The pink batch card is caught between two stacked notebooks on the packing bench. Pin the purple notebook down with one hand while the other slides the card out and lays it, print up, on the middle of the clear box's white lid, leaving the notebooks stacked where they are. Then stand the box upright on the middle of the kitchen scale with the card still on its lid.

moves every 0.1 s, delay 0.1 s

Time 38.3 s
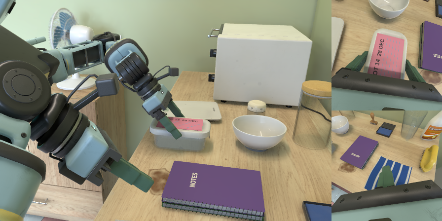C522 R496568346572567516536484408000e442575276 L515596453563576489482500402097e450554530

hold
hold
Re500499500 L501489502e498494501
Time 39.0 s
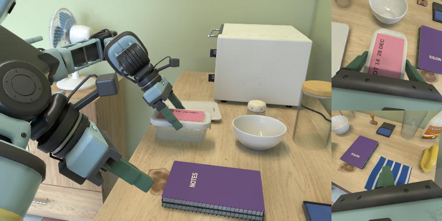C522 R496568346572567517536484408000e442575276 L516586457563577489483500401097e446552532

L512486548500496500500
L512496553500495500500
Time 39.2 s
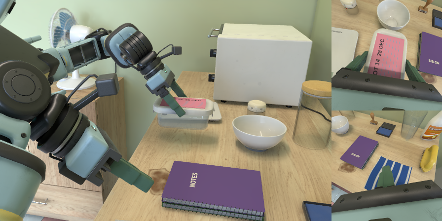C522 R496568346572567517536484408000e442575276 L517582463564577491485500401097e443552533

L513500555500495500500
L513501554500495500500
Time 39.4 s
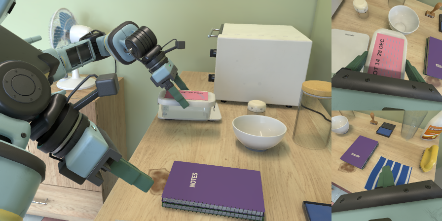C522 R496568346572567517536484408000e442575276 L520581474564577493488500401097e436555536

L513501554500495500500
L513501553500496500500
